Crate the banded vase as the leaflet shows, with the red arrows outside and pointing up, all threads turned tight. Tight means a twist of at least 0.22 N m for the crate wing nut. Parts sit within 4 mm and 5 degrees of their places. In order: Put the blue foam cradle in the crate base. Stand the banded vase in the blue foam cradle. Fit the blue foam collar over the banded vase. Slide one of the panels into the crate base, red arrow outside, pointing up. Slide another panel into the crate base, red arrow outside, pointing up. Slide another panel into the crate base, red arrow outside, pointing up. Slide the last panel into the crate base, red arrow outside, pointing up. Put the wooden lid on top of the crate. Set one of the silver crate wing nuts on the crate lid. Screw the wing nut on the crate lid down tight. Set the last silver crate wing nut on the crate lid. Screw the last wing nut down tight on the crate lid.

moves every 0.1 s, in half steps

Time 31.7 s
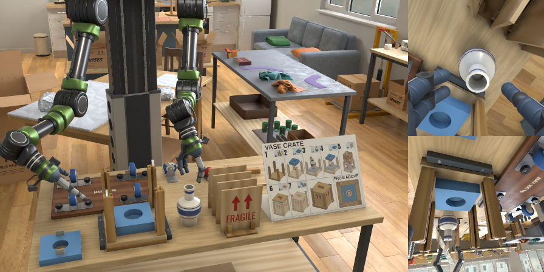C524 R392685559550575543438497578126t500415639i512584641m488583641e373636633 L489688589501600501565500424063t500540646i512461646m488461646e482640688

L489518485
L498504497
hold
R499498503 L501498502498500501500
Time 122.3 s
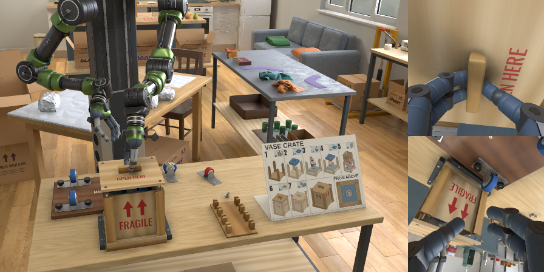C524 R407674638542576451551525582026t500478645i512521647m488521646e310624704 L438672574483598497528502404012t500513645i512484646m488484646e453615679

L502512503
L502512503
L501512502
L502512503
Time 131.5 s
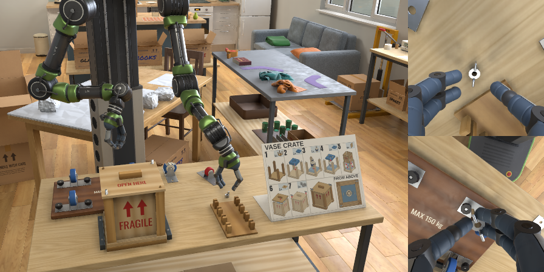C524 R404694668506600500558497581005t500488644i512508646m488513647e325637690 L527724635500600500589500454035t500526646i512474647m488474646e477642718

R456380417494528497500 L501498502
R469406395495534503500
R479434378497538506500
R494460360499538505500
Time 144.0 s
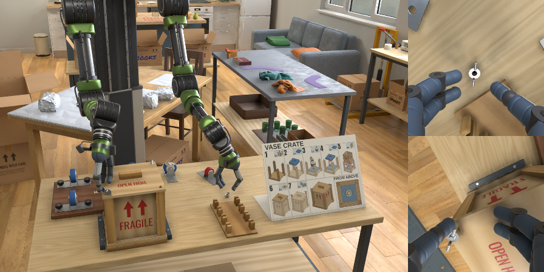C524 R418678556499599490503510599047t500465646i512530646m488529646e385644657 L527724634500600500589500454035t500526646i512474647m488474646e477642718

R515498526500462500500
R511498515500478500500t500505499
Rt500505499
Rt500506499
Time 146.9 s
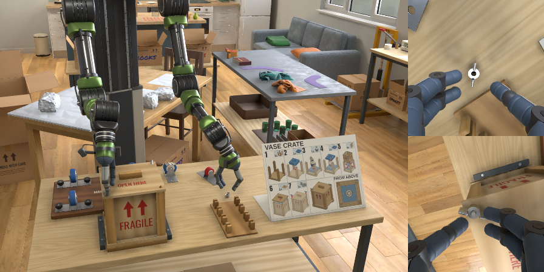C524 R425675546500600499490501600019t500481645i512518646m488518646e390637643 L527724634500600500589500454035t500526646i512474647m488474646e477642718

R500514500500500500500
hold
hold
hold
R501498502500502500500
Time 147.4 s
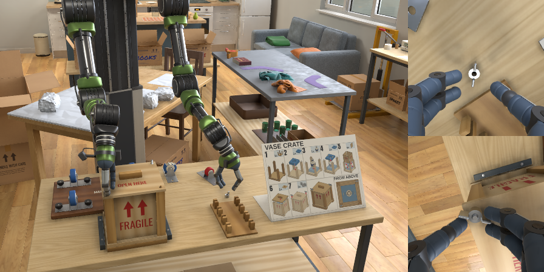C524 R425678546500600500490500600020t500481645i512518647m488518647e391637643 L527724635500600500589500454035t500526646i512474647m488474646e477642718

R500498500499516498500
R500498500499530498500
R498498501500542500500
R500498500500548500500
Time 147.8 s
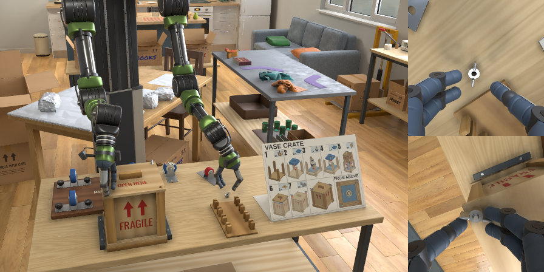C524 R425678546500600499500501600020t500481645i512518647m488518647e391637642 L527724634500600500589500454035t500526646i512474647m488474646e477642718

R500498500500550500500
R500498500498550501500
R498498501498550501500
R498498501500550500500
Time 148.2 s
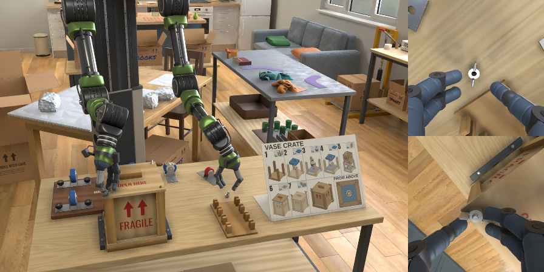C524 R425678545500600499530501595020t500481645i512518647m488518647e394635640 L527724634500600500589500454035t500526646i512474647m488474646e477642718

R498498501500550500500
R498498501500550500500
R498498501500550500500
R498498501500550500500t500501501
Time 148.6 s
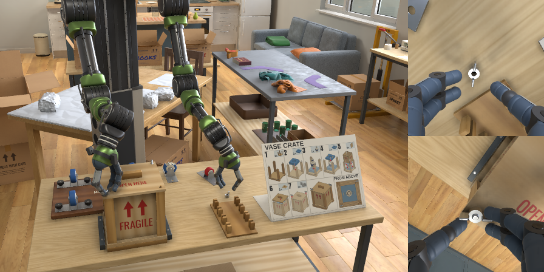C524 R425678545500600499555501584021t500480645i512518647m488518647e396633638 L527724634500600500589500454035t500526646i512474647m488474646e477642718

R498498501500552500500
R498498501500550500500i500499499
R498498501500542500500t500501500
R499498503500530500500
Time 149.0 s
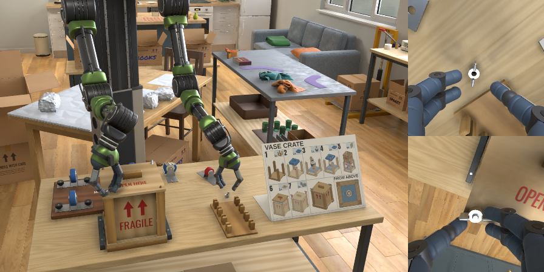C524 R424678545500600499575500566020t500481646i512518647m488518647e399630634 L527724634500600500589500454035t500526646i512474647m488474646e477642718

R499498503500522500500
R499498503500500500500t500501499
Ri500499500
hold
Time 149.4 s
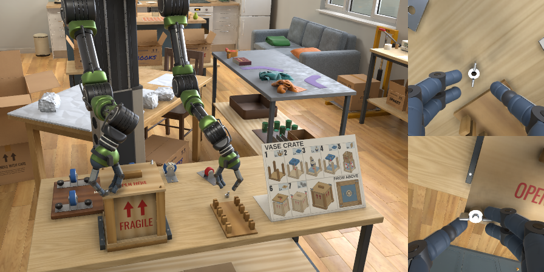C524 R424678545500600499578501563020t500481646i512518646m488518647e399629633 L527724634500600500589500454035t500526646i512474647m488474646e477642718

hold
hold
Rt500500499m500501500 L499502503t500499500i500501500
Rt500495500i500504500m500505500 L499516503500502500500t500495500i500505500m500504500
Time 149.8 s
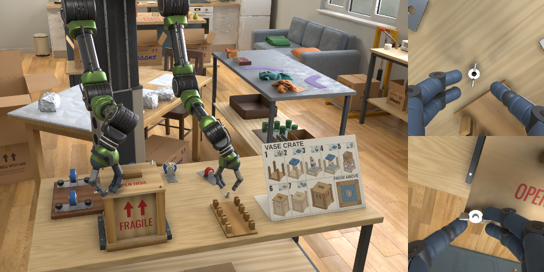C524 R424678545500600500577501564020t500481645i512518647m488518647e399629634 L527724634500600500589500454035t500526646i512475647m488474646e477642718

R499494503t500494500i500505500 L499532503500504500500
R499482503t500494500i500506500 L499540503499506498500t500495500i500505500m500504500
R496468505t500495500i500506500 L501540502t500495500i500505500m500504500
R480446514497498495500t500497500i500505500 L499536503t500495500i500505500m500504500
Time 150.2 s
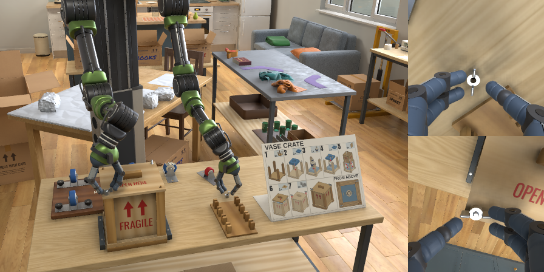C524 R424675545500600499577501564032t500474645i512524646m488523647e399629634 L527731634500600500587500451023t500520646i512481647m488479646e478642716

R456432528496494489500t500499500 L499530503498500501500t500495500i500505500m500504500
R426424544493486476500t500501500i500499500 Lt500495500i500505500m500504500
R402422558490480464500t500502500 L499508503t500495500i500505500m500504500
R385424565489474453500 L498502504t500495500i500505500m500504500
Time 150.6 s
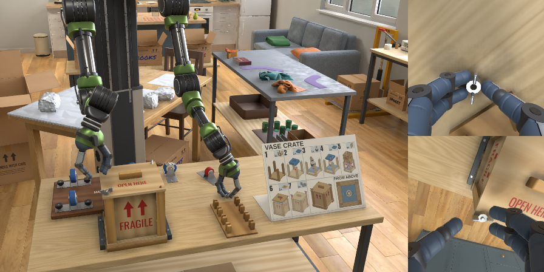C524 R413663551514599496572493569031t500475645i512524646m488523647e391636640 L527734634500600500587500451012t500514646i512486647m488484646e479641715

R379424571488472449500i500498500 Lt500495500i500505500m500504500
R383426569489472451500 Lt500500499i500501500m500504501
R390432565493472456500 Lt500497498i500503498m500502499
R410444553495478464500 Lt500492496i500506497m500505498
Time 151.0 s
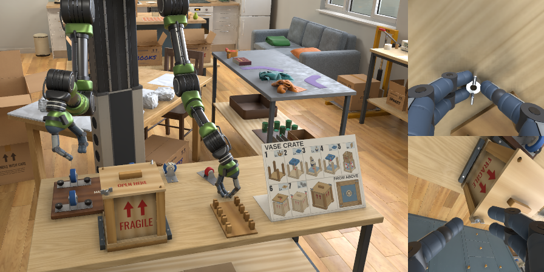C524 R395652561541591495556479580030t500476645i512523646m488523647e377643650 L527734635500600500587500451010t500513645i512488647m488485647e479641714

R431456541498484473500 Lt500487495i500509496m500507496
R460472526500490484500 Lt500490497i500506498m500506498
Lt500492497i500506498m500506497
R493492509 Lm500507497
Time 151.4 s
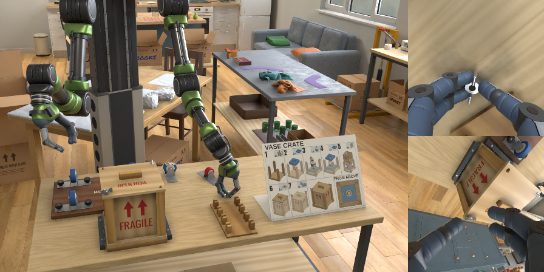C524 R388648565549587497550474583030t500476645i512523646m488523647e371644652 L527734634500600500587500451007t500511645i512488646m488485646e479640714

Lt500493497
hold
hold
L499482503
L498464501500502500500
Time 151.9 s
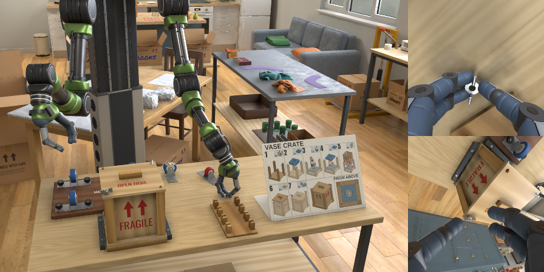C524 R388647565549587498549474583030t500476645i512523646m488523647e371643652 L527734634500600500587500451007t500511645i512488646m488485646e479641714

L485434495500506500500
L467410487500512500500
L443388478500522500500
L427378471500532500500m500508497
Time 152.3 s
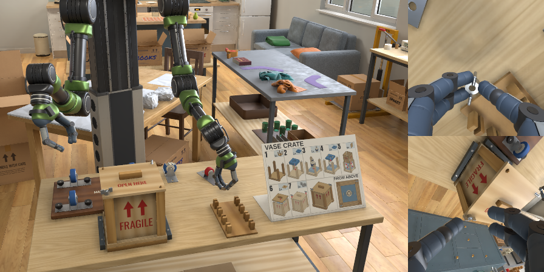C524 R388647565549587498549474583030t500476645i512523646m488523647e371643652 L523721632500600500585500447007t500511645i512488646m488485646e475643719

L415372466500540500500t500491496i500508497m500509497
L411372464500544500500t500490496i500509497m500510497
L406376462501548502500m500511496
L401382458501548502500
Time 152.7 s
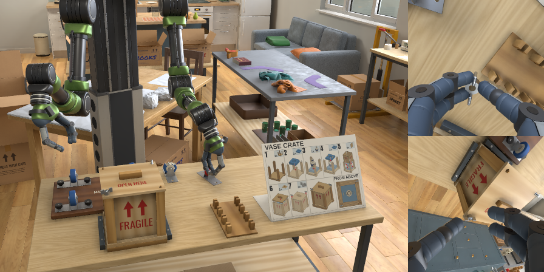C524 R388647565549587498549474583030t500476645i512523646m488523647e371643652 L509701626501600500570499429006t500511645i512489646m488485646e471645722

L392390454501550502500
L386402451501550502500
L376416447500552500500
L371430446500550500500
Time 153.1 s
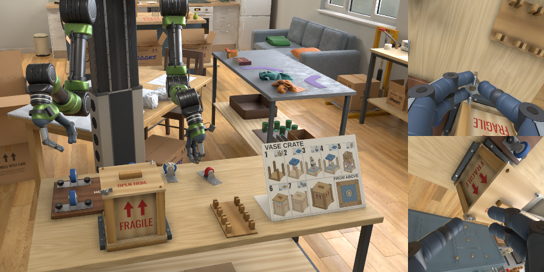C524 R388647565549587498549474583030t500476645i512523646m488523647e371643652 L494686619500600500551500414006t500511645i512489646m488485646e468643718

L364440443498548501500
L362450442499546503500
L362456442501544502500
L368462445501538502500
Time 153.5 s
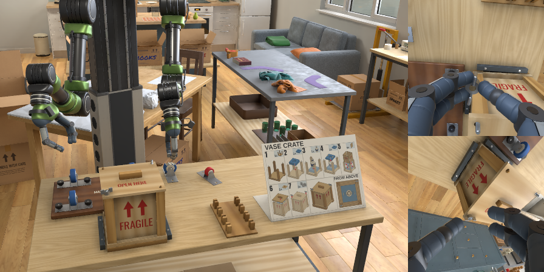C524 R388647565549587498549474583030t500476645i512523646m488523647e371643652 L469676608500600500523500403006t500511645i512489646m488485646e463640709

L390474455500530500500
L419486469498520501500
L452496482
L477498493
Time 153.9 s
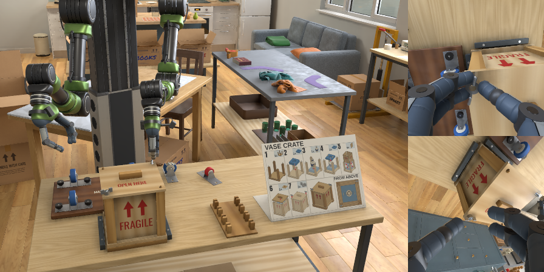C524 R388647565549587498549474583030t500476645i512523646m488523647e371643652 L454673601501600500509500400006t500511645i512489646m488485646e458636703

hold
hold
hold
hold
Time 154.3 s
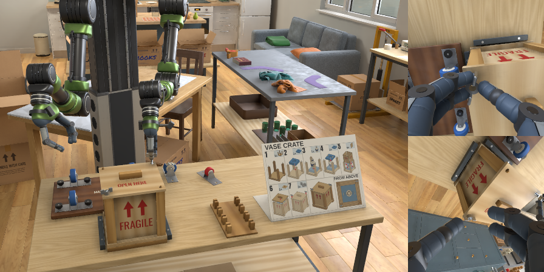C524 R388647565549587498549474583030t500476645i512523646m488523647e371643652 L453673600500600500509500400006t500511645i512489646m488485646e458636703

L500500504501500502500
L502504503
L504510502504500502500
L504512502
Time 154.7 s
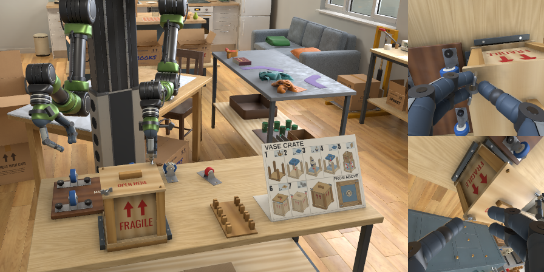C524 R388647565549587498549474583030t500476645i512523646m488523647e371643652 L453674600499600501509501400006t500511645i512489646m488485646e458636702

L502514503
L502514503
L500514504
L500512504
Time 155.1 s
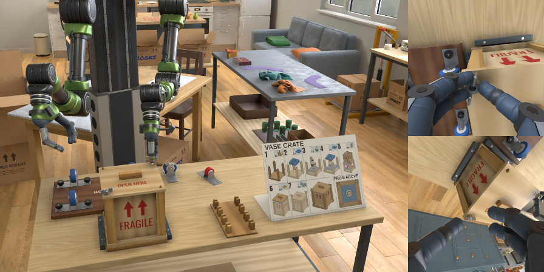C524 R388647565549587498549474583030t500476645i512523646m488523647e371643652 L453677600499600502509502400006t500511645i512489646m488485646e458636702

L500514504
hold
hold
L500498504
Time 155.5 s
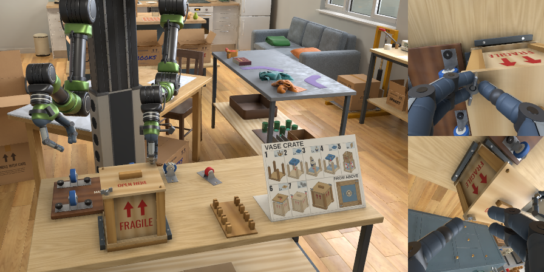C524 R388647565549587498549474583030t500476645i512523646m488523647e371643652 L453678600499600501509502400006t500511645i512490646m488486646e458636703

hold
hold
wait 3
L500500504497500499500t500493497i500505498m500506498
L499500505495500499500t500498500i500501500m500501500
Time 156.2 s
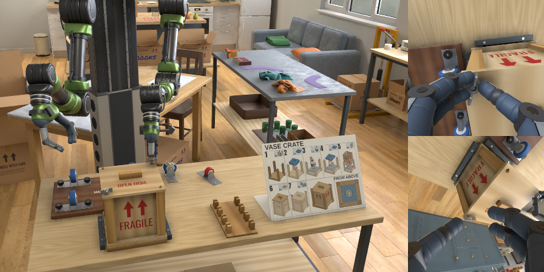C524 R388647565549587498549474583030t500476645i512523646m488523647e371643652 L453678600499600501509502400006t500511645i512490646m488486646e458636703

L500502507489500497500t500501500i500499500m500499500
L500502507482500497500t500502500i500497500m500497500
L500502507477500497500t500503499i500496500m500496500
L499502510476500498500t500506499i500493500m500494500
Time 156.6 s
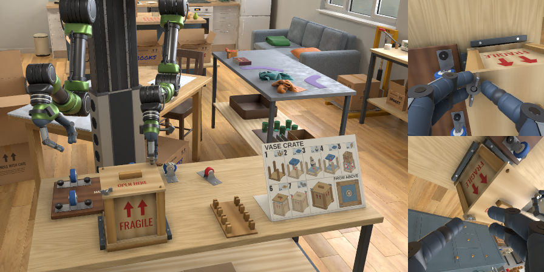C524 R388647565549587498549474583030t500476645i512523646m488523647e371643652 L453678601501600494509494401011t500514645i512488646m488484646e458639707

L497498511474496499500t500516499i500483500m500486500
L498496513473490497500t500516500
L497496515475484496500t500511501m500492501
L497498515475482496500
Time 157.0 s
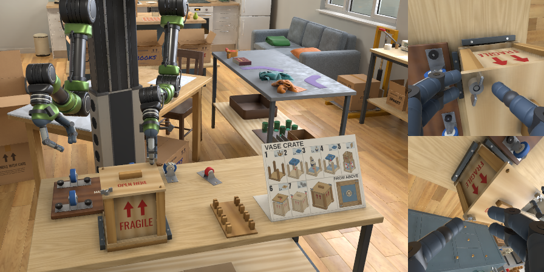C524 R388647565549587498549474583030t500476645i512523646m488523647e371643652 L453678602502598481511481402038t500528645i512474646m488472646e458643715

L497500515475482496500
L494502513476482495500
L482502513
L468502512490492499500
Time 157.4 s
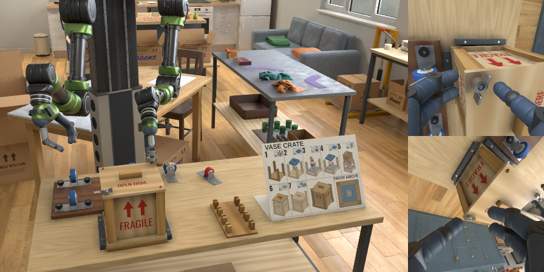C524 R388647565549587498549474583030t500476645i512523646m488523647e371643652 L452678603507594468521467408042t500530646i512471646m488471647e457645722

L461502521
L464500530
L477498544
L493498551
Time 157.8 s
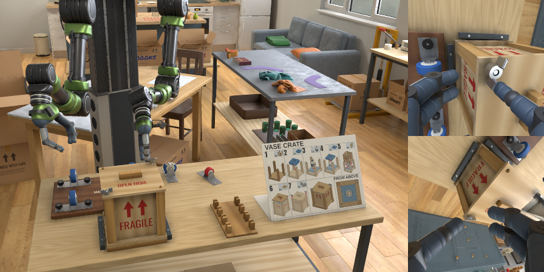C524 R388647565549587498549474583030t500476645i512523646m488523647e371643652 L446679607508594466523465409043t500531646i512471646m488471647e456646726

L512500548
L527500542
L541500527t500497499
L547500512t500496499
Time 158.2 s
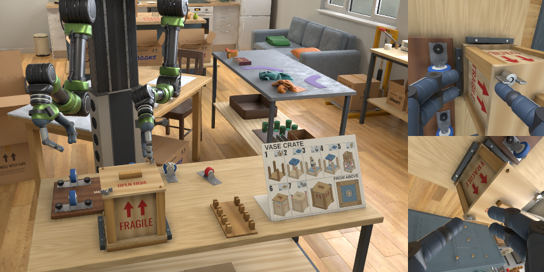C524 R388647565549587498549474583030t500476645i512523646m488523647e371643652 L449679613508594466522466409043t500532646i512471646m488471647e458648732

L546498491
L541498476
L526498461
L509498455
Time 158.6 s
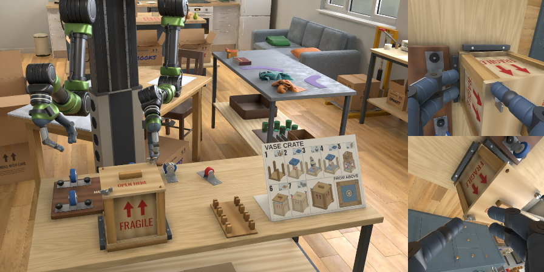C524 R388647565549587498549474583030t500476645i512523646m488523647e371643652 L455679611508594467523466409038t500527645i512471646m488471647e459647730

L489498458t500503501
L473498462t500505501
L460498479t500506501
L452498493t500506501
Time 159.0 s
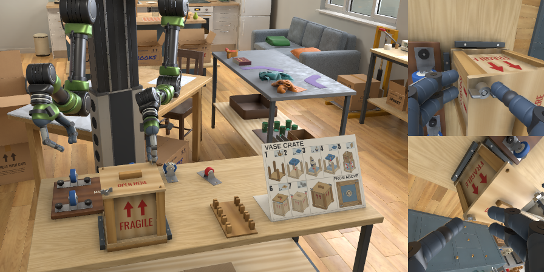C524 R388647565549587498549474583030t500476645i512523646m488523647e371643652 L453679604508594467523466409040t500529645i512471646m488471647e457646724

L453498514
L458498532
L475500545
L493500551t500498500
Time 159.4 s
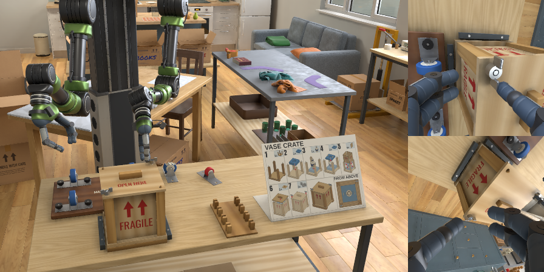C524 R388647565549587498549474583030t500476645i512523646m488523647e371643652 L446679607508594466523466409046t500534646i512471646m488471647e456646726

L512500548t500497500
L529500541t500495500
L541498527t500494499
L548500511t500494499
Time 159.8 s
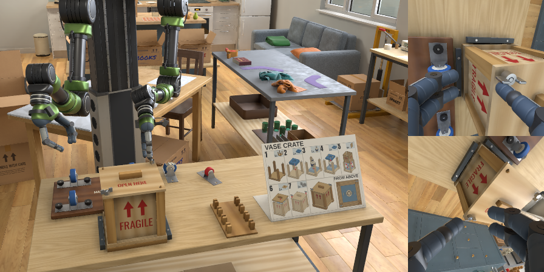C524 R388647565549587498549474583030t500476645i512523646m488523647e371643652 L448679613508594466522466409045t500533646i512471646m488471647e458648732

L548498490
L541500476t500498499
L526498461
L509498455t500502500
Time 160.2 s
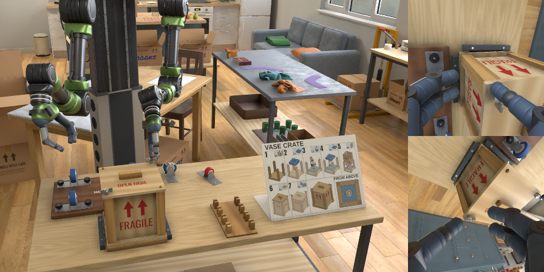C524 R388647565549587498549474583030t500476645i512523646m488523647e371643652 L455679611508594467523466409038t500526644i512471646m488471647e459647730

L488498456
L472498463t500505502
L458498480t500506502
L451498496t500506501
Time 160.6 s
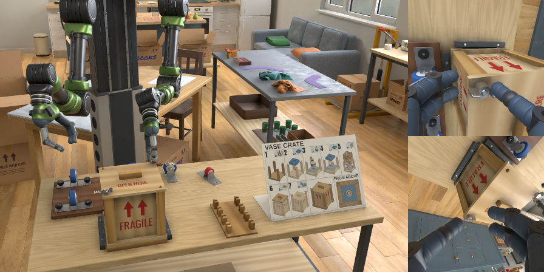C524 R388647565549587498549474583030t500476645i512523646m488523647e371643652 L453679604508594467523466409040t500528645i512471646m488471647e457646724

L454498516t500505501
L460498531t500503500
L475500545
L493500551t500498499
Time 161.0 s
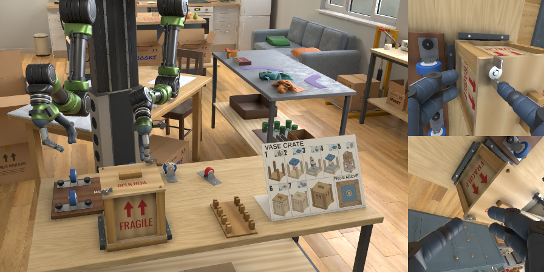C524 R388647565549587498549474583030t500476645i512523646m488523647e371643652 L446679607508594466523466409047t500535646i512471646m488471647e456646726

L513500550t500496499
L529498541t500494499
L543498526t500494499
L548500511t500494499
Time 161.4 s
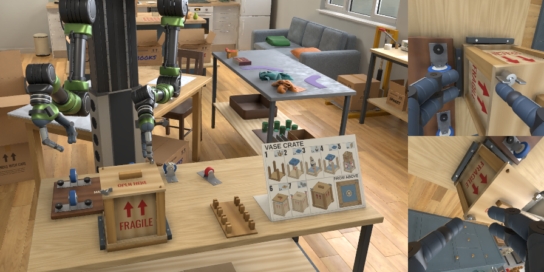C524 R388647565549587498549474583030t500476645i512523646m488523647e371643652 L448679613508594466522466409045t500533646i512471646m488471647e458648732

L548500490
L540500474t500498500
L525500460
L506498455t500502501
